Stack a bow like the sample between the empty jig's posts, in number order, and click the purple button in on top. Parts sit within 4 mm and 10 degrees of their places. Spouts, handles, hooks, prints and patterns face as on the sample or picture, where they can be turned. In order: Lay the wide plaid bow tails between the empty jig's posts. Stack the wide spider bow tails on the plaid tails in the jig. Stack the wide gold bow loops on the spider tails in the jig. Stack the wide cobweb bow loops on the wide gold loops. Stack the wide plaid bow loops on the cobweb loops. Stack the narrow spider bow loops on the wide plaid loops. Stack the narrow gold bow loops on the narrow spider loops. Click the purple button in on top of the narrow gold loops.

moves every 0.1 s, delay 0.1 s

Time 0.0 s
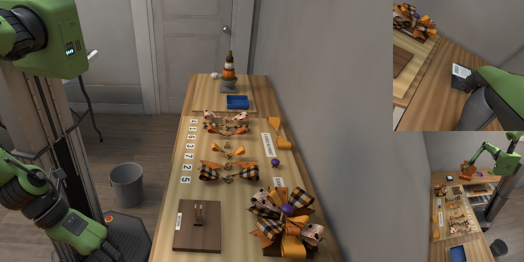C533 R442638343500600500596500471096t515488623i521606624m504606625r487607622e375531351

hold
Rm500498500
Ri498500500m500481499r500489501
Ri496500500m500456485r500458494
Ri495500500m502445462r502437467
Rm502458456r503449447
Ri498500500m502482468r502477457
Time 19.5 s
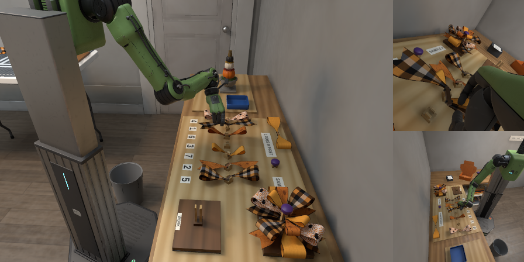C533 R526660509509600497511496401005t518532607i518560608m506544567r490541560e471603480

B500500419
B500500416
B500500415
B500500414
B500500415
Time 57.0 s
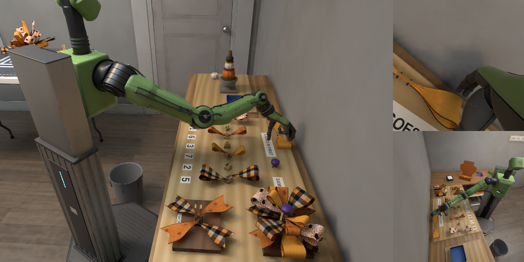C533 R597678517505598481599493492082t515498625i523595626m506595625r490540566e503634496

R511513500501496502500
R506514501501497501500
R502514500501498500500
R501511500
R500507500
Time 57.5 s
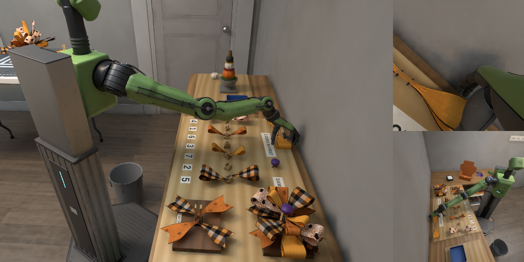C533 R600684518504598483600495497082t515498625i523595626m506595625r490540566e505629501

R500503500
R500501500500500500500
R500500500
hold
hold
hold
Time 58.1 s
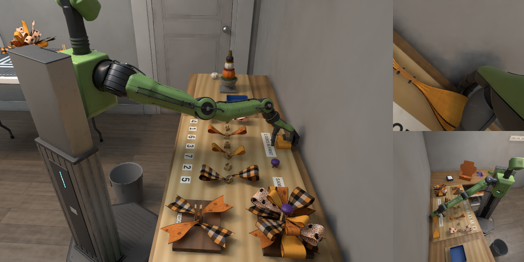C533 R601685518504599483600495497082t515498625i523595626m506595625r490540566e505629501

hold
R500499501
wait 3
R500499500
R501499499500500501500t500503500i500497500m500496500
Rt500504500i500496500m500495500
Rm500495500
Rt500503500i500496500m500495500
Rt500503500i500496500m500495500
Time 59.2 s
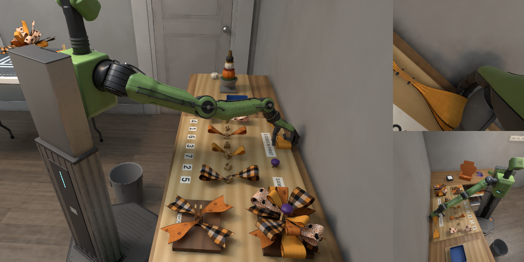C533 R601685518503599483600496497074t515502625i523591626m506590625r490540566e505628502

Rt500503500m500495500
Rt500503500i500496500m500495500
Rt500503500i500496500m500495500
Rt500503500m500495500
Rt500503500i500496500m500495500
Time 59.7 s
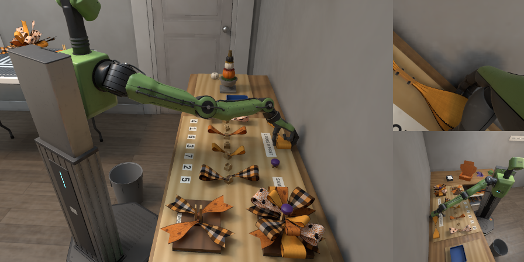C533 R601685518503599483600496497062t515506625i523585626m506582625r490540566e505628502

Rt500504500i500496500m500495500
Ri500496500m500495500
Rt500504500i500496500m500495500
Rt500504500i500495500m500495500
Rt500499500i500495500m500495500
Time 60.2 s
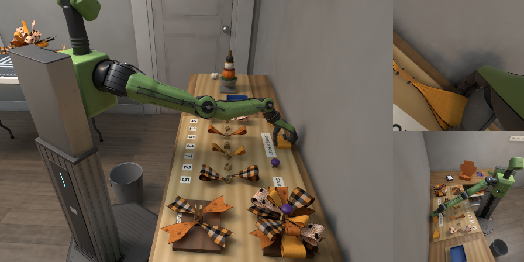C533 R601685518503599483600496497051t515511625i523579626m506574626r490540566e505628502

Rt500499500i501500500m500494500
Rt500504500i500499500m500499500
Rt500510499i500498499m500498498r500501499
Rt501514499i499495499m500498498r500500497
Rt501511499i500494499m500496498
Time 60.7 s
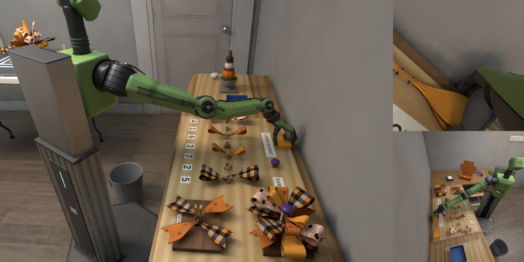C533 R601685518503599483600496497045t515514624i524578625m506571624r490540565e505628502

Rt501510499i500492499m500494499r500500497
Ri500491499r500500497
hold
Rt500510499r500501497
hold
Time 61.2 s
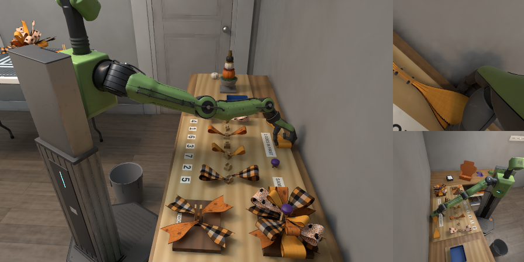C533 R601685518503599483600496497043t515514624i524576625m507569624r490541559e505628502

Rt501511499i499494499r500501497
R500496500
R500492500e500493500
R500491500r500501498e500491500
hold
hold
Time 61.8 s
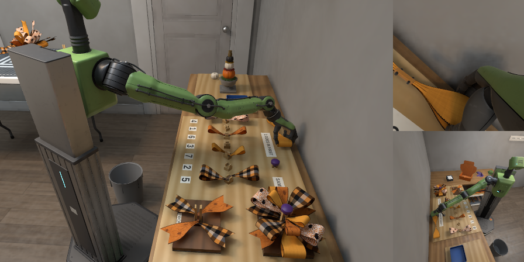C533 R601682518503599483600496497043t515514624i524576625m506569624r490542556e505626502

hold
hold
hold
R500492501499500500500
R500485501
